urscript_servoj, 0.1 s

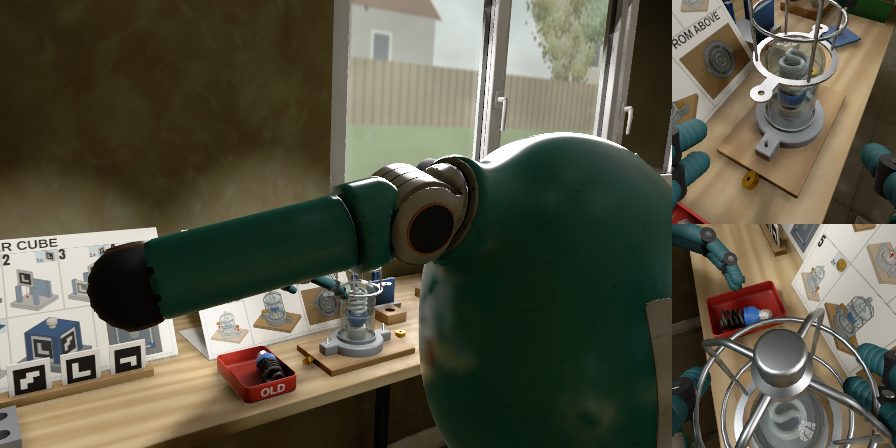R joints 72 52 -50 115 -98 56 -90, 457 17 249, 20 70 -69, 96 -28 -1, 90, tips 0 -57 146, 12 54 147, -12 47 146. L joints 23 78 -24 133 -95 35 -104, 390 155 192, 38 -72 -57, -88 -47 0, 99, tips 0 59 145, 12 -57 147, -12 -57 147. Torso joints 472. Base. Camera -456 650 512, 83 -53 -19, -53 -85 3
servoj([1.2492, 0.9037, -0.8790, 1.9998, -1.7134, 0.9772, -1.5771]) # right
rq_move(73) # right
set_thumb([0.000, -0.057, 0.146]) # right
set_index([0.012, 0.054, 0.147]) # right
set_middle([-0.012, 0.047, 0.146]) # right
servoj([0.4080, 1.3662, -0.4111, 2.3297, -1.6595, 0.6158, -1.8170]) # left
rq_move(55) # left
set_thumb([0.000, 0.059, 0.145]) # left
set_index([0.012, -0.057, 0.147]) # left
set_middle([-0.012, -0.057, 0.147]) # left
set_torso([0.472])
set_base([0.000, 0.000, 0.0000])

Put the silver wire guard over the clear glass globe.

servoj([1.1975, 0.8898, -0.9070, 1.9918, -1.7641, 0.9373, -1.5977]) # right
rq_move(104) # right
set_thumb([0.000, -0.044, 0.147]) # right
set_index([0.012, 0.039, 0.147]) # right
set_middle([-0.012, 0.040, 0.147]) # right
servoj([0.4073, 1.3657, -0.4114, 2.3301, -1.6605, 0.6156, -1.8165]) # left
rq_move(53) # left
set_index([0.012, -0.058, 0.147]) # left
set_middle([-0.012, -0.058, 0.147]) # left
set_base([0.000, 0.000, -0.0002])
